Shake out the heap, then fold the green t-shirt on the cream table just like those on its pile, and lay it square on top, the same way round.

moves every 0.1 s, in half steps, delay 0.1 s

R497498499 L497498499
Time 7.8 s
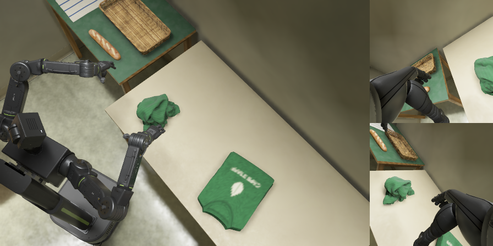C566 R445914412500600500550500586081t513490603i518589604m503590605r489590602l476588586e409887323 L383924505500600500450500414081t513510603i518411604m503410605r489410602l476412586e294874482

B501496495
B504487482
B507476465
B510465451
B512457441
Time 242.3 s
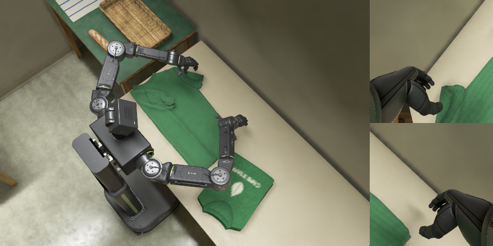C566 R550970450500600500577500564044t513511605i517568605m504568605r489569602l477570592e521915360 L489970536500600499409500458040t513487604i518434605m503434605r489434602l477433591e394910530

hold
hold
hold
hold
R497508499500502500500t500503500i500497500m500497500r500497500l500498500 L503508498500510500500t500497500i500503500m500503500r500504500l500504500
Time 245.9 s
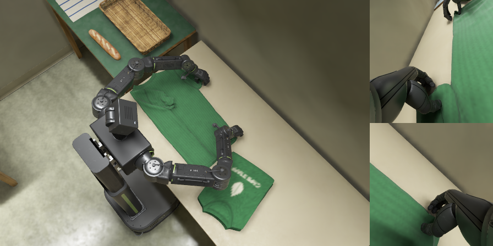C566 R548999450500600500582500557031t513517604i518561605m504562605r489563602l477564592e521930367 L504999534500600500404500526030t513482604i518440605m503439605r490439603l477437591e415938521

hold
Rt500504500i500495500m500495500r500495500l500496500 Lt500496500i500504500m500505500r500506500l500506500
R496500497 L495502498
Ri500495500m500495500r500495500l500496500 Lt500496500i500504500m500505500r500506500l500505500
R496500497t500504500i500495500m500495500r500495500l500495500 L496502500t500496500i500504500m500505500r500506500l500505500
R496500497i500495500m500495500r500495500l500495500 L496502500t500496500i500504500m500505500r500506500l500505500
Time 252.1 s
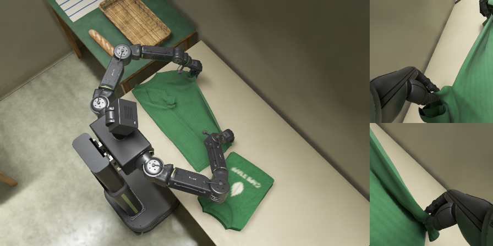C566 R537994440510599509578487562000t513529605i523541605m504542607r489538602l477540592e518928350 L497973532500600500400500500000t512469606i522460605m502459607r489462602l477460592e400916529

R493524495504498495500 L495494496500496500500
R494518497504496495500 L495496496500496500500
R496510497 Le503490498
Re502498503 L496498497500498500500
hold
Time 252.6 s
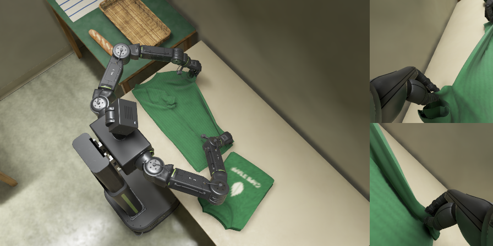C566 R536999439513598511576483563000t513529605i523541605m504542607r489538602l477540592e518930349 L496973531500600500400500498000t512469606i522460605m502459607r489462602l477460592e399914529

hold
hold
hold
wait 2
L490494494500496500500
L482488489500490500500
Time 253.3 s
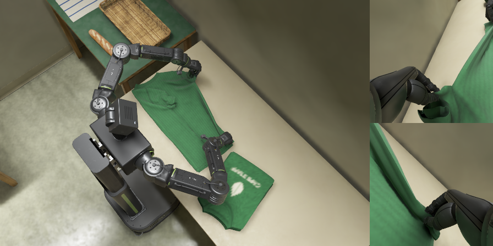C566 R536999439513598511576483563000t513529605i523541605m504542607r489538602l477540592e518930350 L496973531500600500400500497000t512469606i522460605m502459607r489462602l477460592e399914529

L469478481500486500500
L457472472500486500500
L447468463500486500500
L443468459500486500500
L442472457500486500500
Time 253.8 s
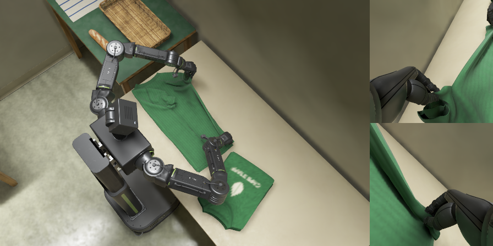C566 R536998439513598512576483563000t513529605i523541605m504542607r489538602l477540592e518930350 L487967525500600500401500486000t512469606i522460605m502459607r489462602l477460592e390909530

L444480458500486500500
L447490459499486498500
L450502459501484497500
L450514459501482497500e467502502
L450522459500482496500e473506501
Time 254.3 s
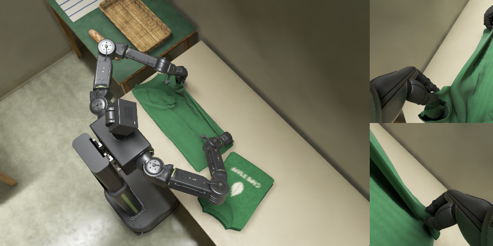C566 R536999439513598512576483563000t513529605i523541605m504542607r489538602l477540592e518930350 L475966516502600501403502474000t511469606i522460605m502459607r489462602l477460592e381908531

R499498498 L450528459500482496500
L452530460502482495500
L457532464502482495500
L461532467502482495500
L465536469501484497500
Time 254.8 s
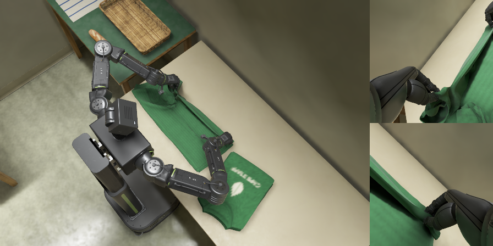C566 R536998439513598511576483563000t513529605i523541605m504542607r489538602l477540592e518929350 L466973508506600503408507461000t511469605i521460605m502459607r489462602l477460592e376912532

L467538473501488497500
L469544474501488497500
L470548475503490496500
L470550475503490496500
L474548478503490496500e512528500
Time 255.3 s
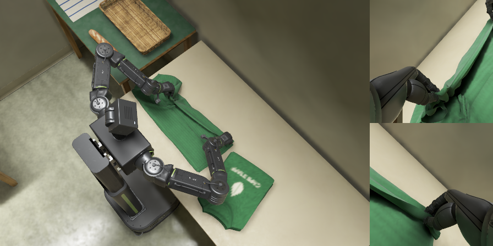C566 R536998439513598511576483563000t513529605i523541605m504542607r489538602l477540592e518929350 L459983502508600505413510452000t511469605i521460605m502459607r489462602l477460592e375919532

L477544479503488496500
L480540484503488496500
L483530486503488496500
L488520491503490496500
L493510495
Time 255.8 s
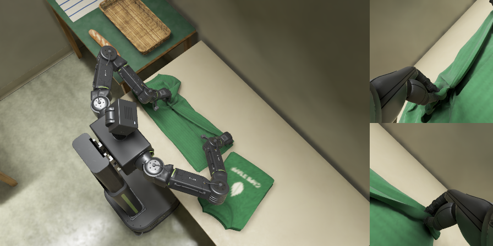C566 R536998439513598511576483563000t513529605i523541605m504542607r489538602l477540592e518930350 L455991499511599507417513445000t511469605i521460605m502459607r489462602l477460592e378925532

L496504497501496497500
hold
hold
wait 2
L502494503499506503500
L508488507497510504500
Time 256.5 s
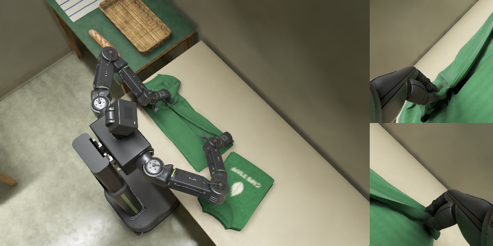C566 R536998439513598511576483563000t513529605i523541605m504542607r489538602l477540592e518930350 L455991499512599508418514444000t511469605i521460605m502459607r489462602l477460592e378926532

L517476514497514504500
L524468519497514504500
L531460526498514505500
L535456531498514505500
L542456534497514504500e509456500
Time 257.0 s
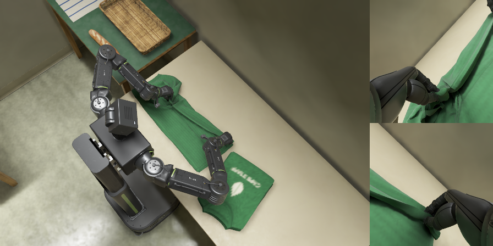C566 R536998439513598511576483563000t513529605i523541605m504542607r489538602l477540592e518930350 L460986503508600505413510452000t511469605i521460605m502459607r489462602l477460592e377920532

L544458533497516504500e511462499
L542466534497516504500e517466497
L542476534497514504500e515478498
L542484534497514504500
L541496532497516504500
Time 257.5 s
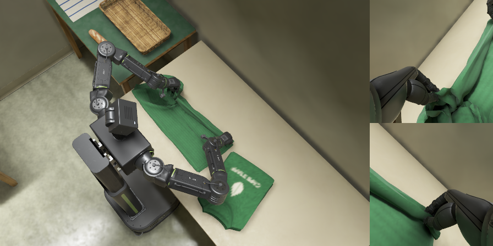C566 R536998439513598511576483563000t513529605i523541605m504542607r489538602l477540592e518930349 L470978510505600502408506462000t511469605i521460605m502459607r489462602l477460592e380913532

L542500534499518503500
L541506537499516503500
L543508536499516503500
L540510535500516504500
L538510531499516503500
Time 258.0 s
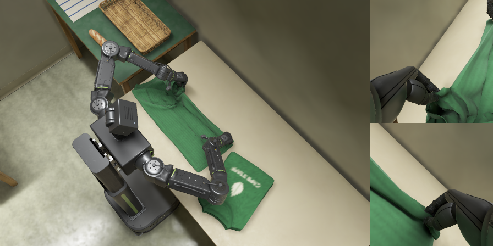C566 R536998439513598511576483563000t513529605i523541605m504542607r489538602l477540592e518930349 L479979518502600500403502475000t511469605i521460605m502459607r489462602l477460592e387912531

L534510529499516503500e538496495
L531512526501514502500e534498495
L530514525500512500500e534504495
L527516524502510499500
L526518522502508499500
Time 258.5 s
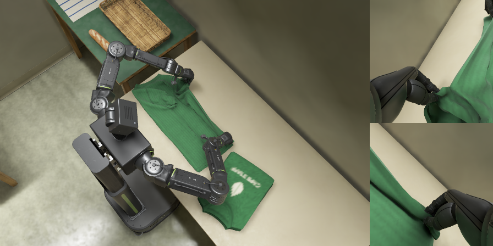C566 R536998439513598511576483563000t513529605i523541605m504542607r489538602l477540592e518929350 L487982524500600499401500486000t511469605i521460605m502459607r489462602l477460592e395912530

L522518520502508499500
L521518518500508500500
L514514513499508498500
L510510510499508498500
hold
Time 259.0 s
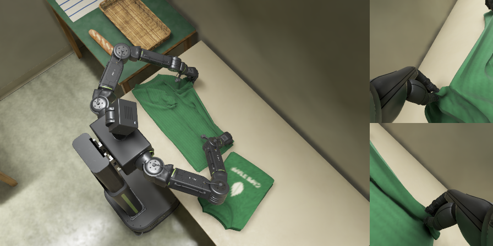C566 R536999439513598511576483563000t513529605i523541605m504542607r489538602l477540592e518929350 L492986528500600500400500492000t511469605i521460605m502459607r489462602l477460592e399916529

L501502502502502499500
hold
hold
hold
hold
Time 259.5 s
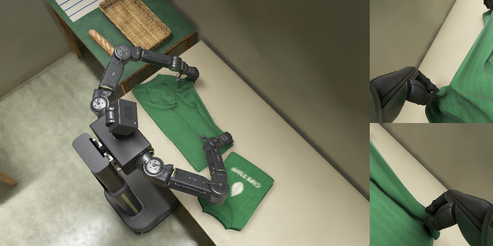C566 R536998439513598512576483563000t513529605i523541605m504542607r489538602l477540592e518929350 L493987529500600500400500494000t511469605i521460605m502459607r489462602l477460592e399916529

L493494495500494500500
L488492491500490500500
R498496497 L481486486500486500500
R498494497 L475484480500486500500e485476502
R498494497 L467482475500484500500e479476503
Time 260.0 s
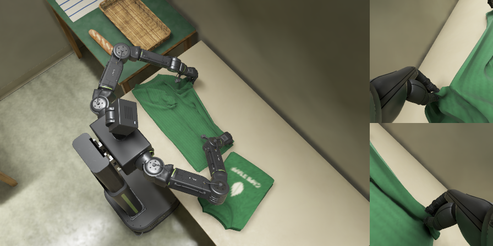C566 R536998439513598511576483563000t513529605i523541605m504542607r489538602l477540592e518929349 L490985527500600500401500486000t511469605i521460605m502459607r489462602l477460592e397914529

R498494497 L463480470500484500500
R498496497 L463484470500484500500
R498496497 L463488470500484500500
R498498497 L463496470501484497500
R497498495 L460500470502482495500
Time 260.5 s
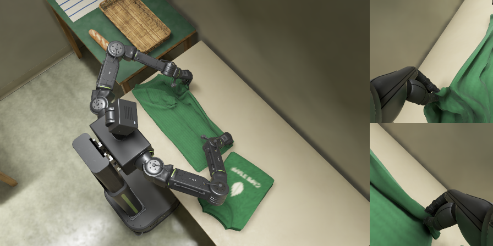C566 R536997439513598512576483563000t513529605i523541605m504542607r489538602l477540592e518929348 L482982521501600501403501474000t511469605i521460605m502459607r489462602l477460592e391911531

R497500495 L460508470502480495500
R497500495 L459510468502480492500
R497502495 L463514470502480492500
R497502495499500498500 L466516471504480491500
R497502495502500495500 L467520473504482491500
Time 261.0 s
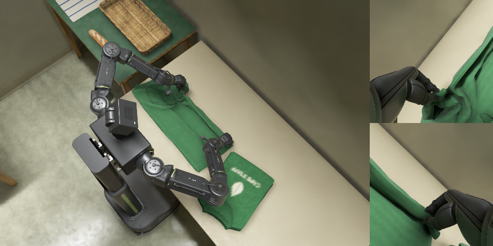C566 R535998438513598511576483563000t513529605i523541605m504542607r489538602l477540592e517929348 L474985514507600503409508459000t511469605i521461605m502459607r489462602l477460592e384916532

R494502494505500493500 L467522475504484491500e488526502
R494504494509502491500 L468526476504486491500e494524501
R493506492510500490500 L471532477505488493500
R494506494510500490500 L474534478505488493500
R494506494509500488500 L478532480504488491500
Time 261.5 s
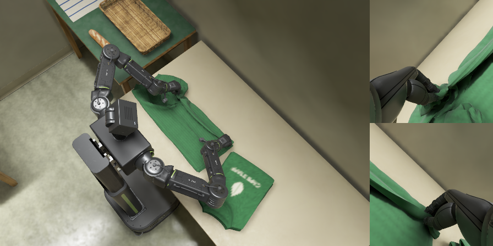C566 R535999437520597517574474562000t513529605i523541605m504542607r489538602l477540592e516932345 L468991510513599508415515450000t510469605i521461605m502459607r489462602l477460592e382923532

R494506494509500488500 L482524485504488491500
R495504496508500489500 L485518490505488493500
R496502497506500494500
L496504497501496497500
R497500499502500499500
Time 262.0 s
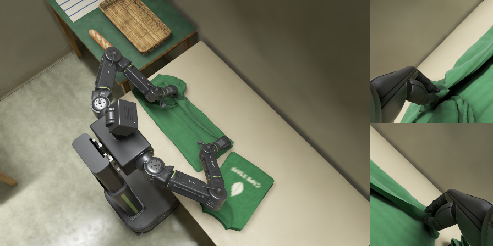C566 R534999436526594522573466560000t513529605i523541605m504542607r489538602l477540592e515934344 L466995508517598512419521445000t510469605i521461605m502459607r489462602l477460592e383928532

L497500499
hold
R499498498 L497498499
R501494502496500505500 L504490503499508503500
R504488503493500508500 L511480508498514508500
R507480508490500510500e508478514 L520468516495520512500
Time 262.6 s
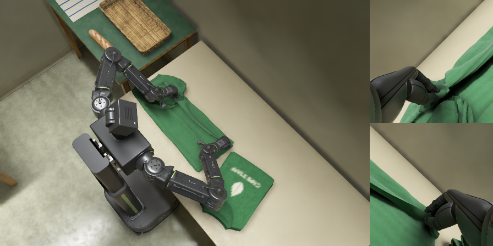C566 R535999436525595521573468560000t513529605i523541605m504542607r489538602l477540592e516933345 L466994508516598511418520446000t510469605i521461605m502459607r489462602l477460592e382926532

R508474509489500513500e509474516 L529456523495520512500
R511470512489500513500e510472517 L537448530494522510500
R512472514489500513500e511474519 L541448532494522510500
R513476516489500513500 L544454533494522510500
R514480517489500513500 L544466533494520510500
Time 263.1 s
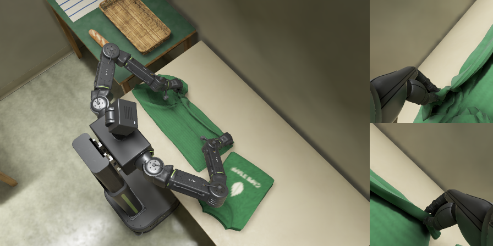C566 R537995438515598513576480562000t513529605i523541605m504542607r489538602l477540592e518928348 L473985513508600505409510460000t510469605i521461605m502459607r489462602l477460592e384915532

R516486516491502512500 L544480533496522509500
R517492518491502512500 L544492533497524506500
R518498520491504512500 L546500534497524504500
R519500522491504512500 L547504535499524503500e545484491
R521502521491504512500 L547508535501526502500
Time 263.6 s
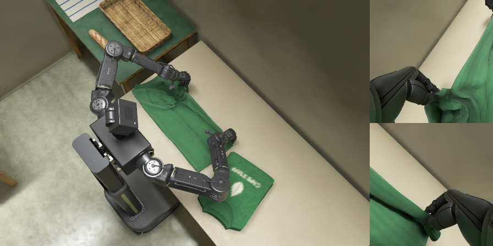C566 R541993442506600505578492562000t513529605i523541605m504542607r489538602l477540592e520925354 L484982521503600500403503476000t511469605i521461605m502459607r489462602l477460592e392911530

R521502521490504510500 L546510534501526502500
R520502519490504510500 L544512533501524502500
R517502518490504510500 L542512529499524503500
R513504516491502509500 L537514525500520504500
R512506514495502507500 L533518523500516504500
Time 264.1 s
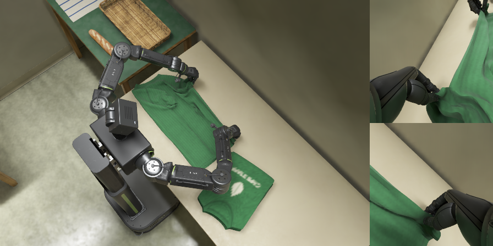C566 R545994447497600497580504560000t513529605i522541605m504542607r489538602l477540592e522924362 L494985528500600499400500495000t511469605i521461605m502459607r489462602l477460592e402914528

R511510512497500506500 L531524522502514503500
R511514512497500506500 L531530522502512503500
R510516510496500505500 L530532520502512503500
R510516510494500506500 L529534518500510504500
R509514509494500506500 L525532516500510504500
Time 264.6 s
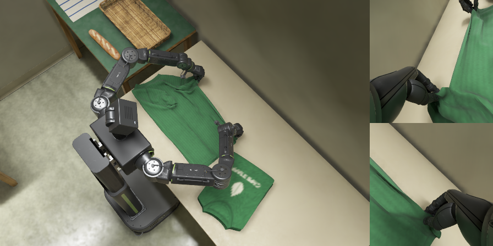C566 R548997449491599494580511559000t513529605i522540605m504542607r489538602l477540592e522925368 L501991533496600500400496506000t511469605i521461605m502459607r489462602l477460592e411923525

R508514507497500506500 L519528514501510506500
R506510506497500506500 L515522510503512505500
R502508503496500505500 L508514507502510503500
L504508503501508502500
R498500501498500501500
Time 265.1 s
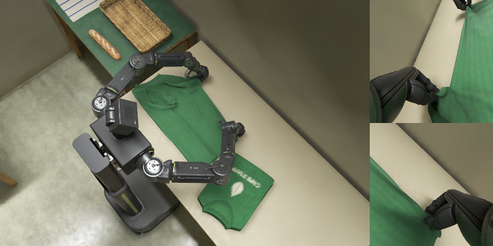C566 R550999451487599490579517559000t513529605i522540605m504542607r489538602l477540592e522926371 L505997536492600501401492514000t511469605i521461605m502459607r489462602l477460592e418930520

hold
hold
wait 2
Lt504480492i496507497m502506496r500498500l499498500
Lt503493497i497498500m501496498r500493500l498491501
Lt502508499i497484501m501485499r498481501l499482501
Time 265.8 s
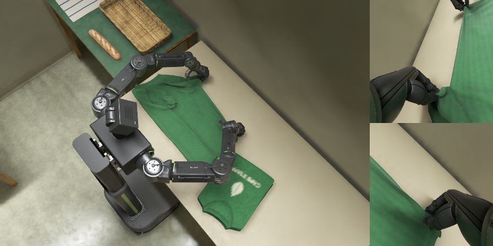C566 R550999451486599490579517559000t513529605i522540605m504542607r489538602l477540592e522926372 L506997536492600501401492515000t510469605i520460605m502458607r489461602l476459592e419930520

Lt502513499i499480501m501483499r499480500l500482500
Lt502515499i499480499m501485499r500486500
Lt501509500i499489499r501493499l501493499
Lt500503500i499497499m500497500l501496500
Li500501500
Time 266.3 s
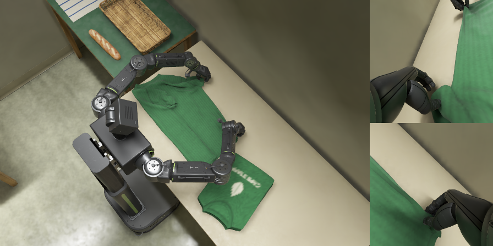C566 R550999451486599490579517559000t513529605i522540605m504542607r489538602l477540592e522926372 L506997536492600501401492515031t513482604i518438605m503439605r489440602l476439592e419930520

L496494497t500501500i500499500m500499500r500497500l501497500
L496486497
L497476499
L497466499m500499500
L497462499
